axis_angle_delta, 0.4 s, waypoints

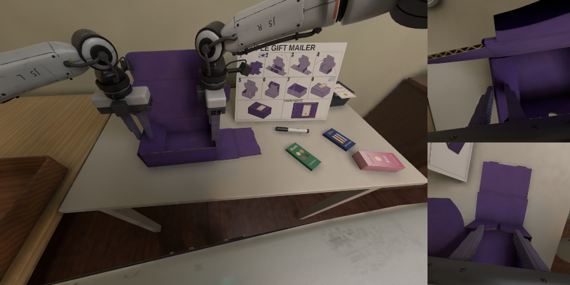R 487 -79 872, 1 0 -100, -100 7 -1, 70. L 505 158 866, 1 0 -100, -7 -100 0, 26. Base. Camera 142 -14 1234, 61 -12 -78, -19 -98 0

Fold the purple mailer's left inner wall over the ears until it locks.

right position: -0.1 -0.2 -1.3; rotation: -0.14 0.85 0.50 0.6; gripper: 7.1
left position: 0.5 -0.5 2.2; rotation: -0.27 0.96 -0.03 0.6; gripper: 0.0
base: 0.0 0.0 0.0
